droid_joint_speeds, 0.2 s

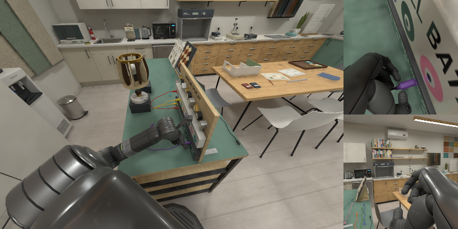R joints 23 46 37 117 98 -75 22, 384 -333 452, 38 79 -49, 78 1 62, 15, tips 17 25 107, 17 68 108, 6 43 75, -10 40 66, -22 39 60. L joints 10 35 -22 128 28 -95 98, 377 180 53, 5 -57 -82, -62 -66 42, 11, tips 17 -29 106, 18 -65 108, 6 -44 74, -10 -41 65, -21 -39 60. Torso joints 373. Base. Head 35 44. Camera 59 46 609, 59 41 -69, 57 -82 0

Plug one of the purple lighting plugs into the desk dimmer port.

[0.00, 0.00, 0.00, 0.00, 0.00, 0.00, 0.00, 0.84, 0.000, 0.000, 0.000, 0.000, 0.000, 0.000, 0.000, 0.000, 0.000, 0.000, 0.000, 0.000, 0.000, 0.000, 0.000, -0.01, 0.00, 0.00, 0.00, 0.00, 0.00, 0.00, 0.88, 0.000, 0.000, 0.000, 0.000, 0.000, 0.000, 0.000, 0.000, 0.000, 0.000, 0.000, 0.000, 0.000, 0.000, 0.000, 0.000, 0.000, 0.000, 0.00, 0.00, 0.00]
